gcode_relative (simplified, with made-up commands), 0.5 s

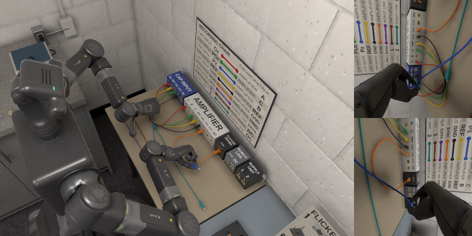R 429 -118 106, 34 -62 -70, 90 43 6, 0, tips 13 35 124, 16 57 126, 7 44 65, -10 41 58, -21 41 52. L 420 242 105, 34 62 -70, -91 42 -7, 0, tips 13 -36 124, 16 -57 126, 7 -43 66, -10 -40 59, -21 -40 53. Base. Camera 80 -592 1209, 30 52 -80, 87 -49 0

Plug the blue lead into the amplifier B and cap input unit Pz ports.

T1 G91 G1 X57.6 Y101.0 Z9.5 A-0.1 B0.1 C17.9 S0.0
T1 M100 (thumb) 1.1 6.8 -2.8
T1 M100 (index) 2.3 -7.5 -2.8
T1 M100 (middle) 0.0 1.2 -1.7
T1 M100 (ring) -0.8 2.1 -1.9
T2 G91 G1 X50.9 Y8.4 Z8.2 A-0.3 B0.0 C-17.8 S0.0
T2 M100 (thumb) 1.0 -7.1 -3.0
T2 M100 (index) 1.4 6.5 -2.5
T2 M100 (middle) 0.1 -1.1 -2.7
T2 M100 (ring) 0.1 -1.6 -1.6
T2 M100 (little) -0.3 -0.8 -1.0
